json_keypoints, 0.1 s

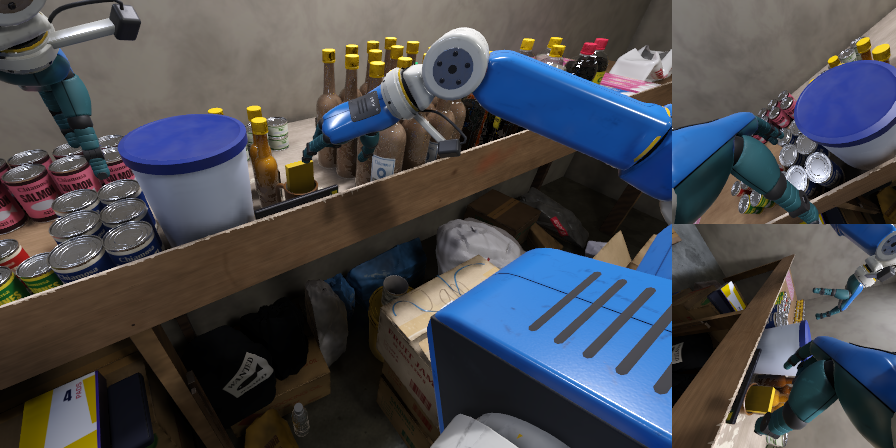R 495 -369 217, 56 -17 -81, 43 90 10, 55, tips 15 -1 124, 16 94 125, 6 44 74. L 609 -63 281, 0 0 -100, -100 0 0, 96, tips 15 12 123, 21 -106 124, 4 -106 125. Base. Head -40 39. Camera 119 -58 470, 60 -50 -63, -64 -77 0
{"right": {"points": [428.1, -348.1, 314.5, 479.3, -402.4, 213.4, 511.3, -335.5, 221.2], "thumb": [15.3, -0.6, 124.3], "index": [15.6, 94.2, 125.5], "middle": [6.1, 43.6, 74.4]}, "left": {"points": [608.8, -63.1, 400.6, 550.5, -62.9, 280.7, 666.5, -62.8, 280.5], "thumb": [15.2, 12.0, 123.1], "index": [21.2, -105.7, 124.2], "middle": [4.1, -106.2, 125.3]}, "base": [0.0, 0.0, 0.000], "head": [-0.693, 0.677]}

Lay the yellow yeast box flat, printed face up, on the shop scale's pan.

{"right": {"points": [447.1, -346.6, 297.2, 511.3, -399.4, 203.0, 533.2, -328.6, 207.5], "thumb": [15.3, -1.0, 124.4], "index": [15.6, 94.4, 125.5], "middle": [6.1, 43.8, 75.1]}, "left": {"points": [608.8, -62.9, 400.5, 550.6, -62.9, 280.6, 666.6, -62.6, 280.5]}}
